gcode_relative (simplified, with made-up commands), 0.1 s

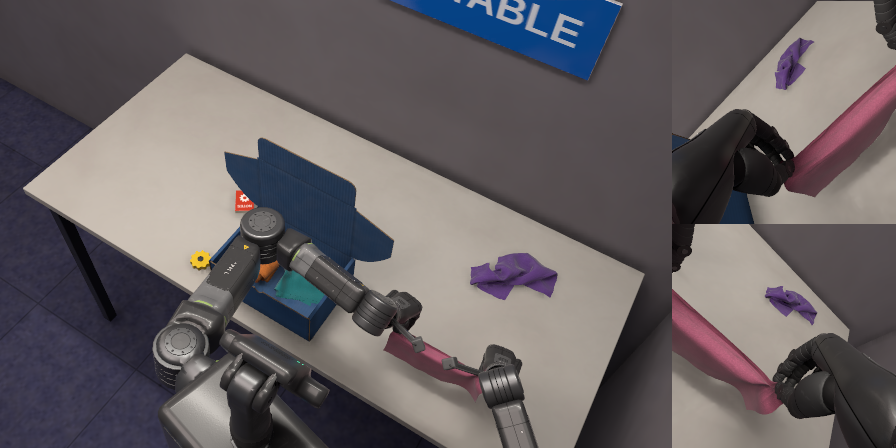R 508 -168 950, 1 0 -100, 92 39 1, 0, tips 15 48 121, 22 58 125, 4 55 124, -12 52 122, -28 54 109. L 463 34 950, 1 0 -100, -100 -4 -1, 0, tips 16 -45 122, 20 -58 125, 4 -55 123, -13 -53 122, -28 -56 109. Base. Camera -176 -316 2297, 44 40 -81, 71 -70 4

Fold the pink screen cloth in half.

T1 G91 G1 X-2.2 Y6.8 Z0.1 A0.0 B0.0 C0.2 S0.0
T2 G91 G1 X-2.8 Y7.0 Z0.2 A0.0 B-0.1 C0.2 S0.0
